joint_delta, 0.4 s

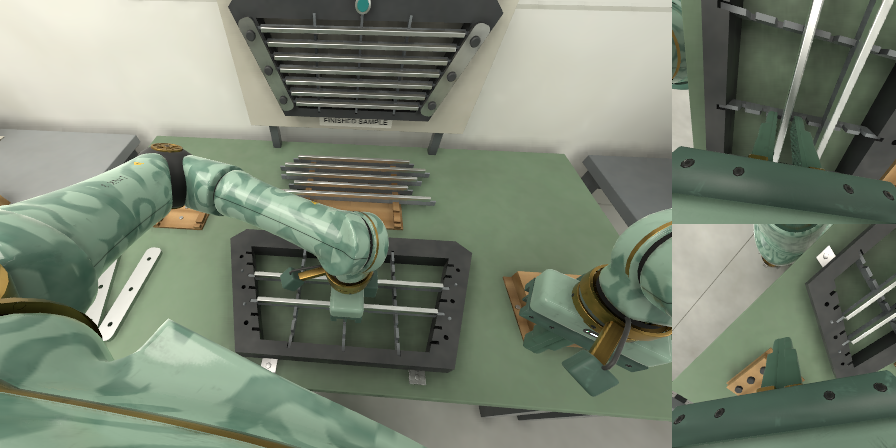R joints -45 147 38 137 111 -57 110, 322 -179 152, -1 1 -100, 15 99 1, 0. L joints 68 31 -91 126 98 -112 61, 306 87 49, 0 0 -100, 94 33 0, 18. Torso joints 365. Base. Head 23 53. Camera 125 29 544, 56 24 -80, 40 -92 0

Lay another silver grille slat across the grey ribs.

L516500502508520496509497 B500500500 E500500
